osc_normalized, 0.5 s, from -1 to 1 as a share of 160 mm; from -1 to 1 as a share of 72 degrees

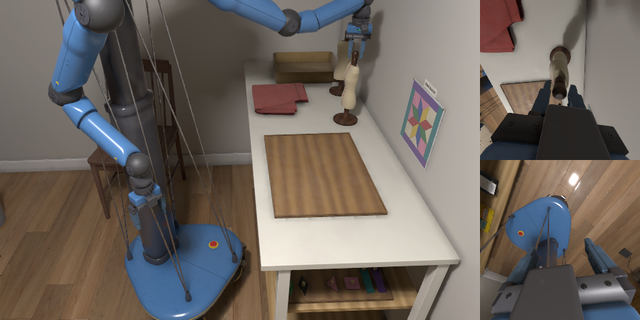R 92 -216 772, 0 0 -100, -27 -96 0, 94. L 506 681 1111, 0 0 -100, 97 24 0, 36. Base. Camera 839 -885 1683, -41 70 -58, 88 48 -3

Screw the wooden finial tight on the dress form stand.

[0.000, 0.000, 0.000, 0.000, 0.000, 0.000, -1.00, 0.000, 0.003, -0.003, -0.004, 0.001, 0.798, 0.24, 0.000, 0.000, 0.000]
